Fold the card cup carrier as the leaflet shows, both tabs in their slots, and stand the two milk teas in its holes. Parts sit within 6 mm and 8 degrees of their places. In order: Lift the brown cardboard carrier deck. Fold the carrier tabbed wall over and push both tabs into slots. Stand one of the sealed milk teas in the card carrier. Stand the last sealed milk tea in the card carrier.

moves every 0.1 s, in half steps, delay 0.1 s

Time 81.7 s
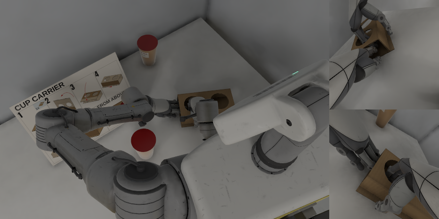C562 R529785394502599489486511598048t513517634i525581636m506582635r489582631e620734366 L494793395496600500407496465040t530396601i529345604m505334610r481343605e423692335

Lm500513512
R500498500t500503500
R500496500
R500496500 L498502495m500512512
R500496500 L498496495
R500496500 L497490497
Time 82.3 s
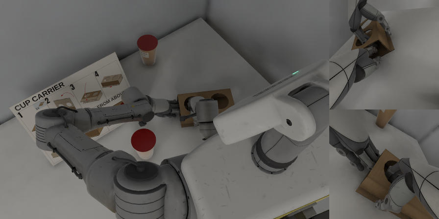C562 R529785394502599489486511598046t514520634i525581636m506582635r489582631e620734367 L494792395495600499407495465039t530396601i529345604m504335611r481343605e423691335

R502494501 L497488497
L499484497m501509508
R502496501 L495482496i500499499m501508508
R500496500r499500501 L472484488
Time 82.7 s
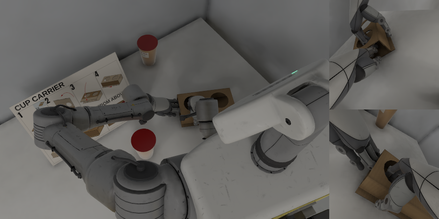C562 R529784394502599489486511598045t514520634i525581636m506582635r489582631e620734367 L494790395493600498407493465037t530396601i529346605m505339615r481343605e423690335

R500490500 L446484479m500503503
R500462500 L433474475m500496496
R501432498e495490521 L433458473m499493493e458442479
R501410498r500500499e488486528 L440438471m499492492
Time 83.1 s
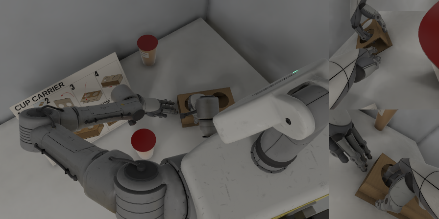C562 R529779395502599489486511598045t514520634i525581636m506582635r488582632e620734367 L482785391492600498407492465036t530396601i529345604m505343619r481343605e416684331

R501406498e482486528 L448428472m499493493
R501436496 L470448481m500496495
hold
L503496497
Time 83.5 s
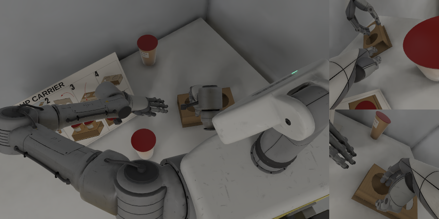C562 R529763394501599489486511598045t514520634i525581636m506582635r488582631e618732372 L473774386492600498407492465039t530396601i529345604m504335611r481343605e408671325

R502500501
L503498499
hold
L503500499
L504500499
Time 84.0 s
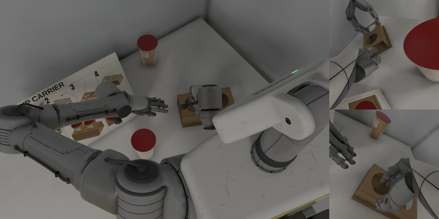C562 R529764395502599489486511598045t514520634i525581636m506582635r488582631e617732372 L473773386492600497407491465040t530396601i529345604m505335610r481343605e408671325

hold
hold
hold
Rt500498500i500503499
Rt497485501i501520498m501511500r501505500
